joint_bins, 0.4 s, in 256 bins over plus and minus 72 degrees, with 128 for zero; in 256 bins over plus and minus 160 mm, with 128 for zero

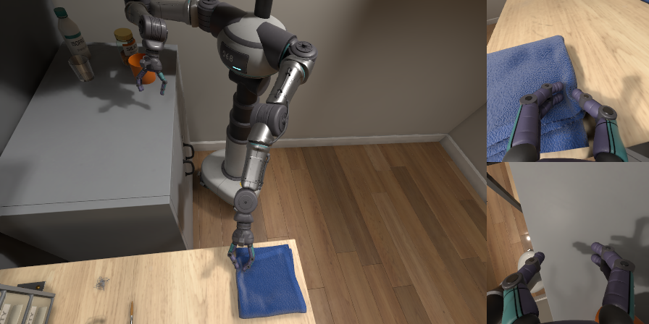R joints 88 58 102 128 75 79 -53, 341 -144 969, 43 20 -88, 54 -84 7, 53, tips 0 -33 96, 8 31 97, -8 32 97. L joints 84 10 -23 33 121 9 -8, 543 390 826, 66 49 -58, 48 -86 -19, 9, tips 0 11 96, 8 -10 97, -8 -10 97. Torso joints 301. Camera 676 415 1480, -50 -28 -82, -61 79 10

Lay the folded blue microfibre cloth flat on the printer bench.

128 128 128 128 128 128 128 163 128 128 128 128 128 128 128 128 128 128 129 129 128 128 128 127 0 128 124 128 128 133 128 128 133 128 128
